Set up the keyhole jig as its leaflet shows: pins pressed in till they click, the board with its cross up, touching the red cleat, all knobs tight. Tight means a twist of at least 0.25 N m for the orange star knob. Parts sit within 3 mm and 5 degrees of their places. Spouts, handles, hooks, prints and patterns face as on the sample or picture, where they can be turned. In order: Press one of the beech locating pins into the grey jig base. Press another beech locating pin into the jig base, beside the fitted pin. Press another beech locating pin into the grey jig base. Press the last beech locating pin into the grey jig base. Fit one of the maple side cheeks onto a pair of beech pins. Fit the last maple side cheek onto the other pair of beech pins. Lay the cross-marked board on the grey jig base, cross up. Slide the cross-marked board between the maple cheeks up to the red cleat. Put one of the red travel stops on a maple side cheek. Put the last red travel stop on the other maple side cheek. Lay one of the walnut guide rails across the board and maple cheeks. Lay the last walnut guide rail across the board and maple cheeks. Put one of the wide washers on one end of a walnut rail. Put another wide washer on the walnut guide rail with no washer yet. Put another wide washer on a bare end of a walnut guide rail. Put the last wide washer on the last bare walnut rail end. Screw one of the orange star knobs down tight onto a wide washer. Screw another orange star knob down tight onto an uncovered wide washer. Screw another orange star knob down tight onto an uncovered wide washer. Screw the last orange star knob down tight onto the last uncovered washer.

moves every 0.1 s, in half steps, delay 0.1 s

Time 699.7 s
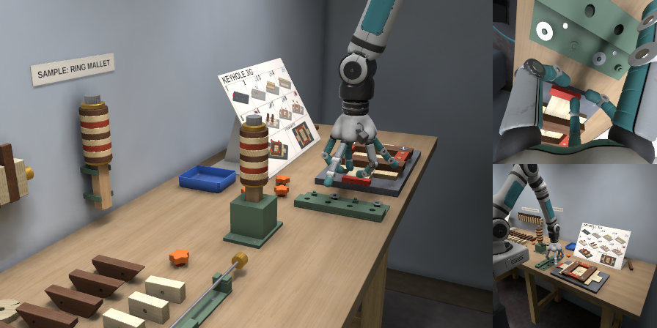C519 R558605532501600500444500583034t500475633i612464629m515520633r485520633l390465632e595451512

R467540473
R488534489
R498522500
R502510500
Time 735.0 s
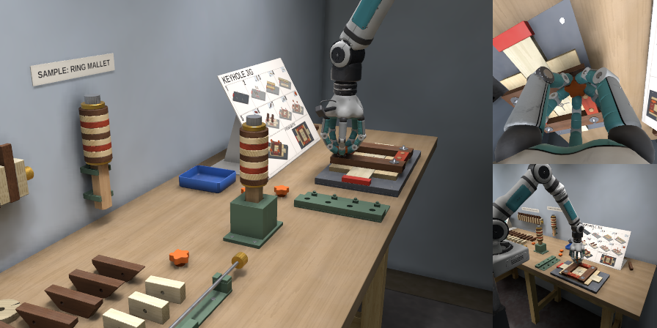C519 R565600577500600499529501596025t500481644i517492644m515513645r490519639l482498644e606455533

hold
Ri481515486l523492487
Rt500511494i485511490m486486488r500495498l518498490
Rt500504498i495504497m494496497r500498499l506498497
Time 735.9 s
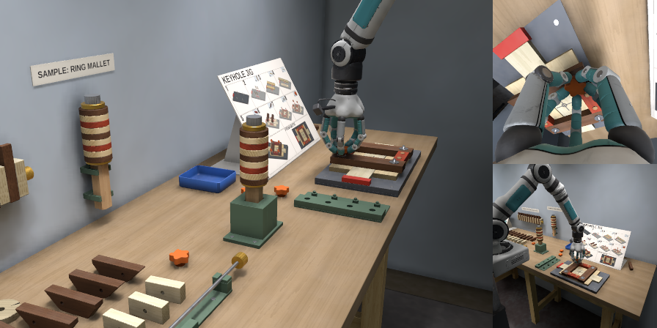C519 R565599577500600499532501595029t500478645i519490645m517514646r489521639l480499645e606455533

R500486500t500492500i510500500m503510500r493507503l490494501
R500476500t500485501i517499501m506515501r488513506l484491502
R493462493500492500500t500485502i516498502r487514506l483490502
R479456482500482498500t500492501i509498501l491495501
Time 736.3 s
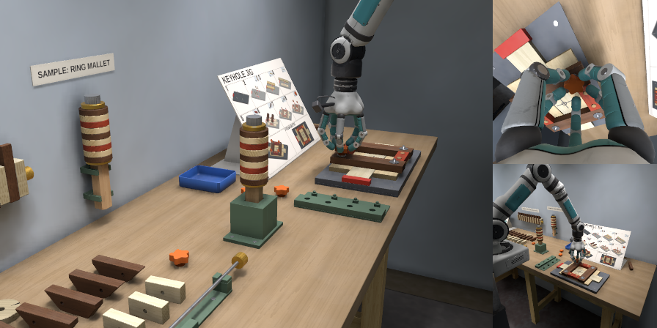C519 R564597577500600499533501595046t500470645i527490645m519523645r483527642l472493645e607453532

R454462466500464500500m501503501r495505502l497498501
R428478451500448500500r498501501l501500500
R410494439500434500500l501500500
R402508431500426500500r501499500
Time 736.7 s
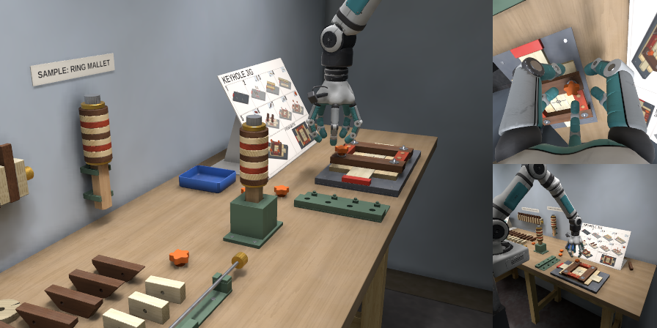C519 R553589569500600500502500600065t500462646i536488646m523530647r474536646l463488646e603452524

R398512430500424500500r501498500
R398512430500424500500r502498500
R398512428498422502500r502497500
R398512428498422502500
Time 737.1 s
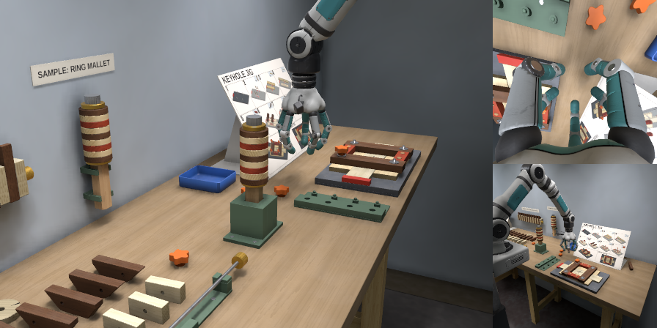C519 R530592554501600500448500585063t500462646i536488646m523530647r475535646l464488646e591458517

R399512433500424502500r502497500
R403512433500428502500
R419512445500440502500r501498500
R441512459500454502500
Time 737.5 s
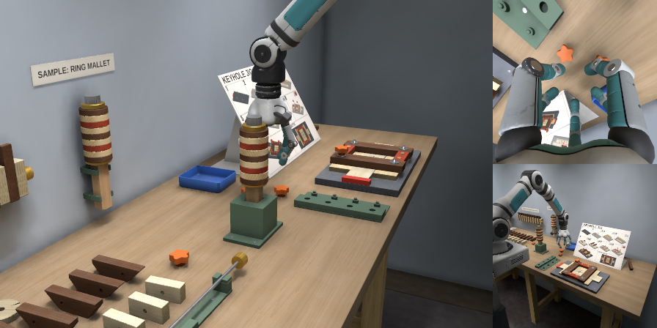C519 R509595539501600500411501545061t500462646i536488646m523530647r477532646l464488646e580467511

R468512477500474502500
R487512491500488502500
R498508500
R502506500
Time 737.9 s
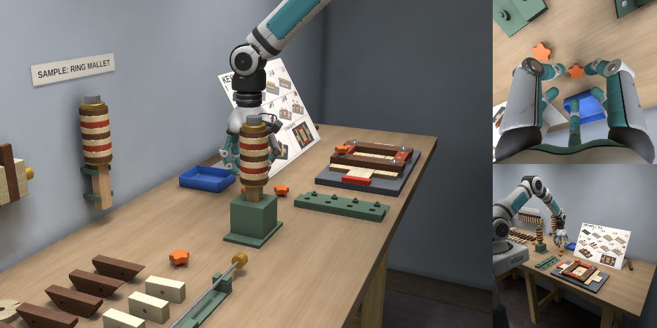C519 R502598535500600500404500529060t500462646i536488646m523530647r477531646l464488646e577471510

hold
hold
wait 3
R504496503
hold
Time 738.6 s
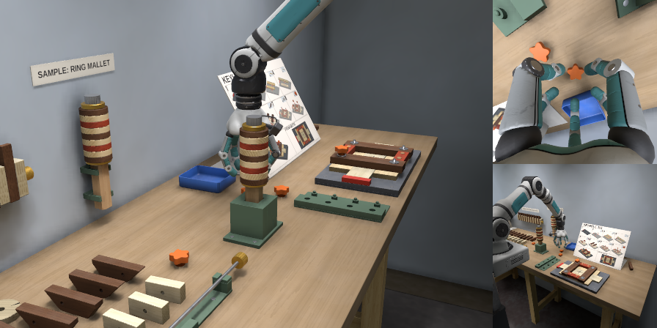C519 R502599535500600500404500529060t500462646i536488646m523530647r477531646l464488646e577471510

hold
hold
R502508500500498500500t500503500i497501500m497497500r502498500l503501500
R502520500t500504500i496502500m496496500r502497500l504501500
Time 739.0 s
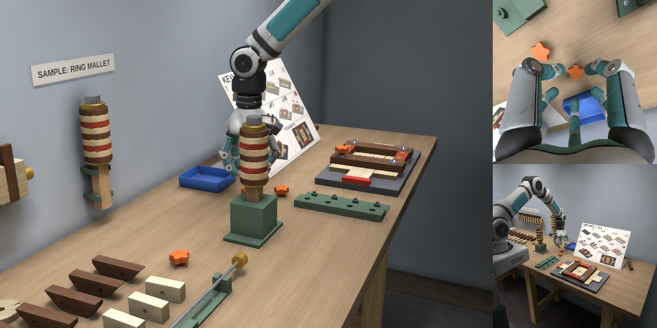C519 R502599535500600500404500529060t500462646i536488646m522530647r478531646l464488646e577471510

R500536500498496500500t500504500m496496500r502497500l504501500
R500544500t500504500i496501500m498497500r502497500l504501500
R502544500500498500500t500503500i497501500r502497500l504501500
R502534500t500505499i493502498m495493497r504494498l507502498
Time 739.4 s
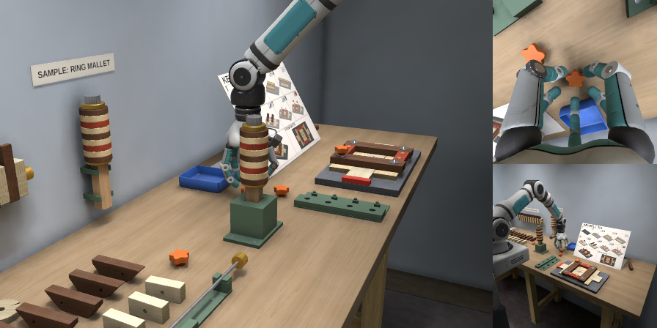C519 R502608535501600500404501526049t500468646i531490646m519526647r480527646l469490646e574478511

R502520500t500500501i499500500m500499500r500500501l501500500
R502510500t500501500i498500500m499498500r501499500l502501500
R502502500t500499500i502500501m502503501r500501501l498500501
Ri501500501
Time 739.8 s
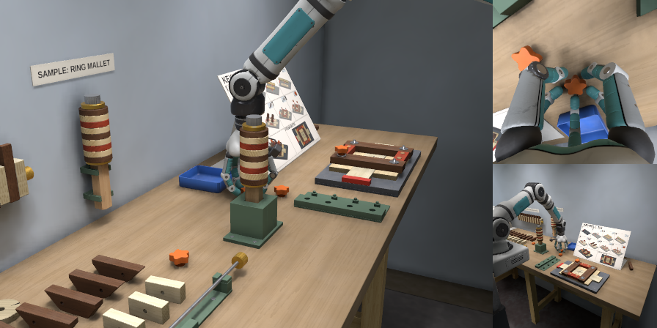C519 R501612535501600500403501526045t500469646i529490646m517523646r482525646l472491646e573480511

hold
hold
Rt500503500i497501500m498497500r502497500l503501500
R502500500t500506500i493502500m496494500r504494500l506502500
Rt500509501i491503500m494492500r505492500l509503500
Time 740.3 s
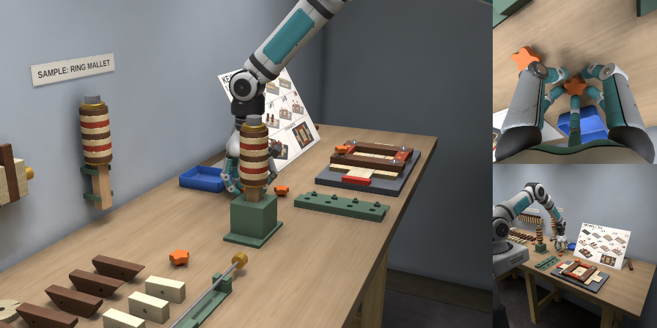C519 R501612535501600500403501526041t500472646i527491647m517523647r484523647l473491647e573480511

Rt500510501i489503500m493491500r506491500l511503500
Rt500510500i494502500m495494500r506491500l510503500
Rt500505500i494502500m497495500r503495500l505501500
R504498501t500505497i493502496m496494496r504495496l506502496
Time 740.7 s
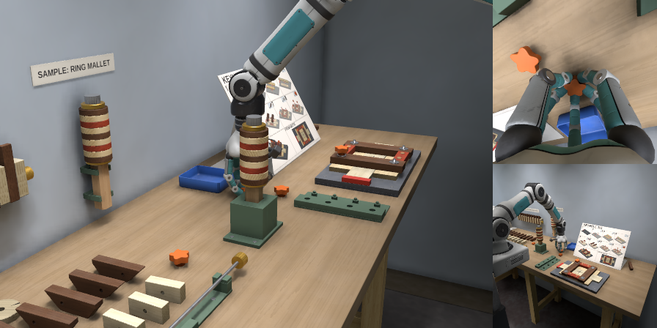C519 R501612535500600500403500526025t500480648i520494648m512517648r488516648l481494648e573480511

R504498501t500513492i482506489m489485489r510486489l517505489
R504492501t500519488i474509482m484478482r516479482l525508482
R507482504500498500500t500520488i473509481m483477481r517477482l527508482
R525470507500486500500i472509480m483477480r517477481l527508481
R548462514500472500500
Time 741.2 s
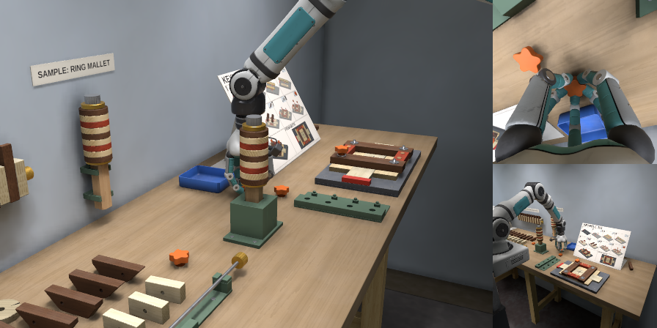C519 R502610535501600500403501524021t500482646i518494646m511515646r489515646l482495646e575477511

R579462522500456500500t500520488
R606468530500440500500m483477481
R621472535498430500500
R625474536498426500500
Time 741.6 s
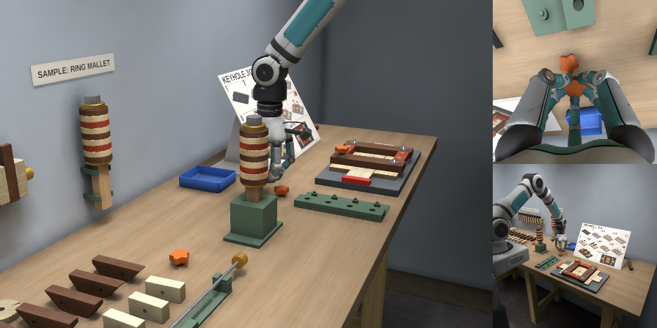C519 R520603540500600500401500488021t500482646i518494646m511515646r489515646l482494646e585462514

R627476536500426498500
R627478536500426498500
R628478534500424498500
R627476536500424500500
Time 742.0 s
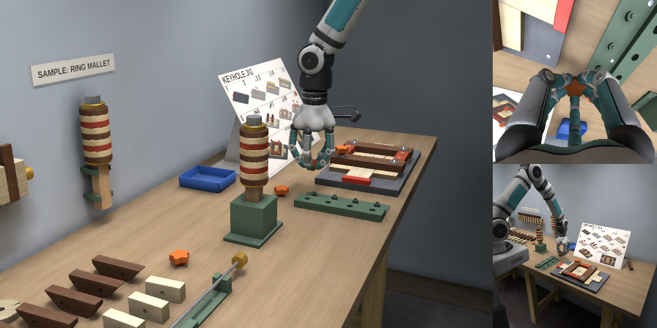C519 R547598548500600500422500438021t500482646i517494646m511515646r489515646l482494646e599451518

R627476536500426500500
R627476536500426498500
R625478536500424498500
R621478535500426498500
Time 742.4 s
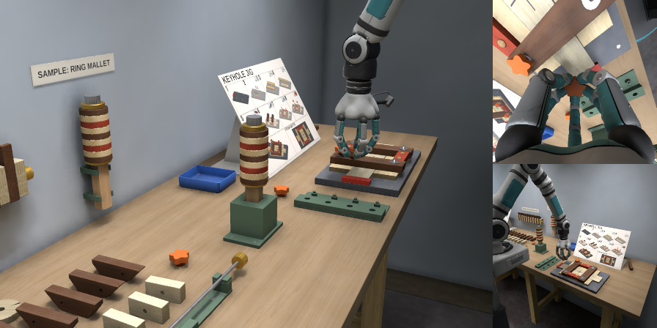C519 R574593555500600500466500406021t500482646i517494646m511515646r489515646l482494646e615442520

R604484529500438498500
R581492523500452498500
R550502514502470498500
R525510507502484500500
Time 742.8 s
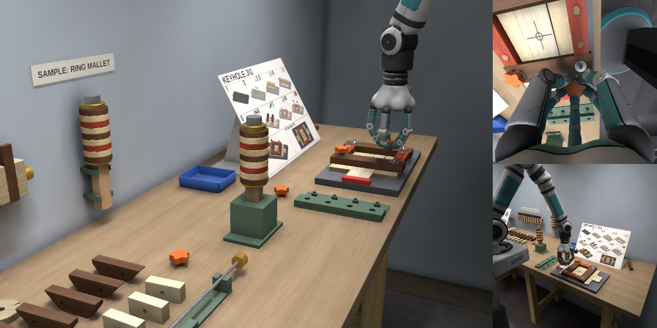C519 R593591561500600500504500400021t500482646i517494646m511515646r489515646l482494646e623439521

R510514502500494500500
R504514501
R500510500
R500506500
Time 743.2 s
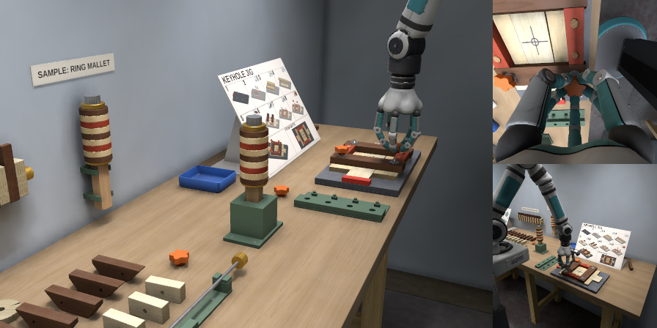C519 R596594562500600500511500401021t500482646i517494646m511515646r489515646l482494646e623441524

hold
hold
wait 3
R501500496
hold
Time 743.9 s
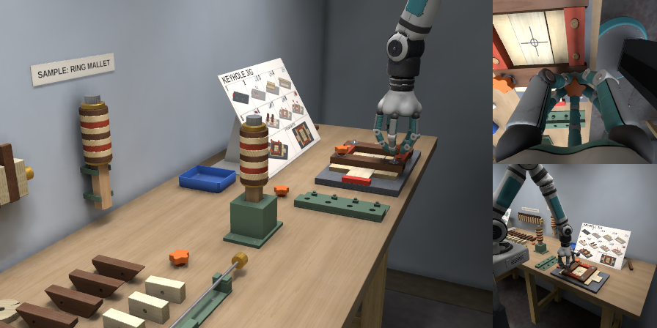C519 R596594562500600500511500401021t500482646i517494646m511515646r489515646l482494646e623441524

hold
hold
R502502500
R502506500
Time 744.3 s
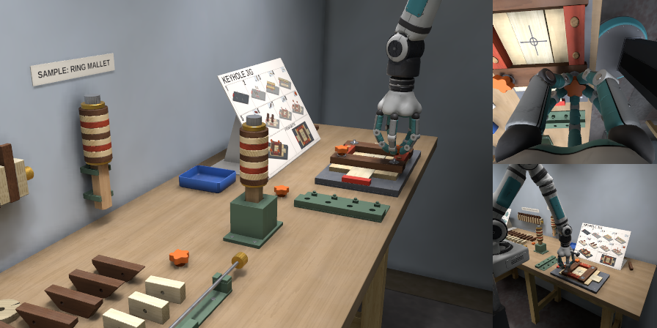C519 R596595562500600500511500401021t500482646i517494646m511515646r489515646l482494646e623441524

R502512500
R502514498500504500500
R500512500500522500500
R500508500500548500500
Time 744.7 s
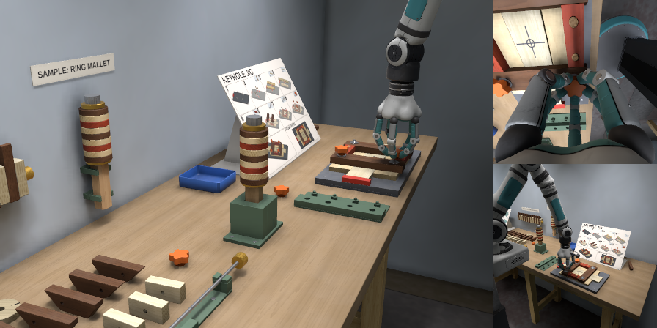C519 R596598562500600500504500400021t500482646i517494646m511515646r489515646l482494646e621443526

R502504498500576500500
R502502498500592500500
R502500498500586500500
R502500498500568500500
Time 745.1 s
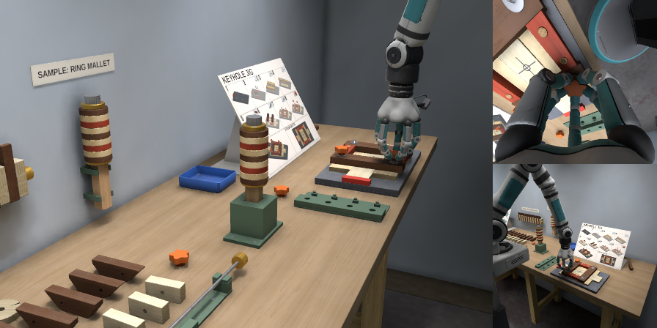C519 R596598562500600500447500415021t500482646i517494646m511515646r489515646l482495646e621443527

R502500498500538500500
R502500498500514500500
hold
hold
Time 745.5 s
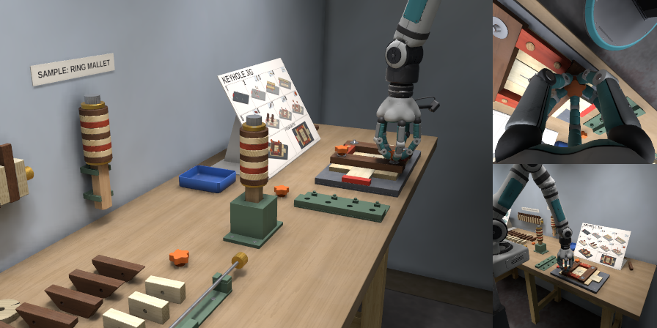C519 R596598562500600500433500425021t500482646i517494646m511515646r489515646l482495646e621443527

R504500499t500517491i478507486m486481486r514482486l522507487
Rt500507497i491503496m494492496r506492496l509503496
R506500499t500499500i500499500m500499500r500499500l500499500
R510502500m500500499r500500499
R514502501t500499499i501500499m500500499r500500499l500500499
R520502502m501500499r500500499l500499499
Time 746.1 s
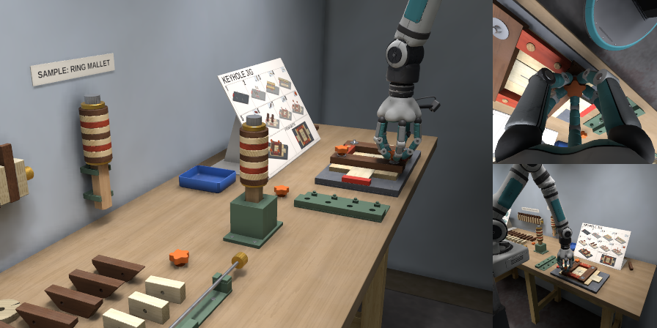C519 R597598562500600500434500425026t500480646i519494646m511518647r487518647l479496646e621443527

R524504503t500497500i503499500m503500499r500500499l499497499
R528504504t500493500i506498500m506502499r499502498l496495499
R530504504t500490500i509497500m509504499r498503498l493493499
R527504506t500489501i511496501m511506499r497503498l491492499
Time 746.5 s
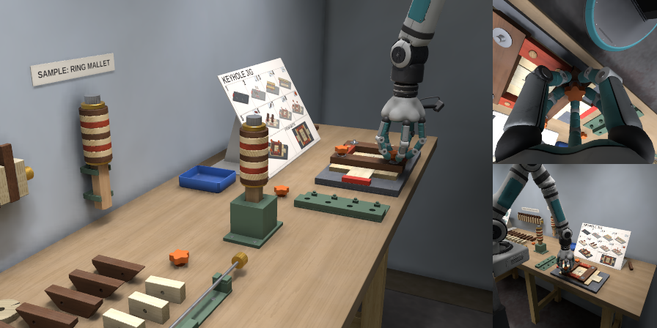C519 R600598563500600500433500425045t500474646i524493646m515523646r479530648l473492646e623443528

R521504518t500489501i512496501m510508500r498502497l489494500
R518504530t500489501i512496501m507508501r498501497l490497501
R526504534t500489500i512496500m505508501r497499497l490498501
R535502530t500492500r498496497
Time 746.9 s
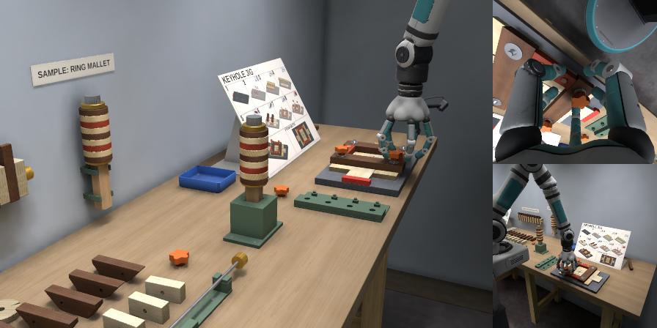C519 R604599568500600500433500425072t500460647i538488647m525533647r471541646l461487646e625444530

R545500511
R547498491r503494499
R537498469r505496500
R522498453r506496500
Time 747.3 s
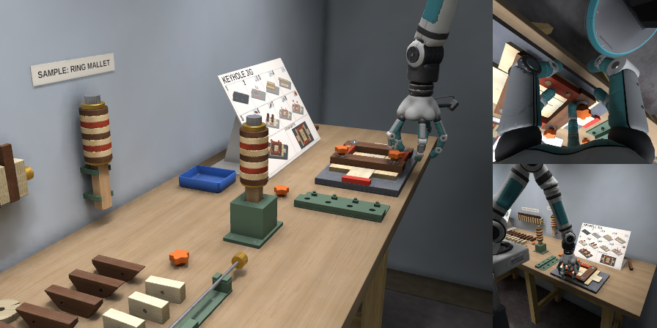C519 R612599568500600500433500426076t500455647i543486647m526536647r467536645l457486647e628443531

R499502447r507499501
R477502454r506505502
R461504472r503510503
R456504495r499514504
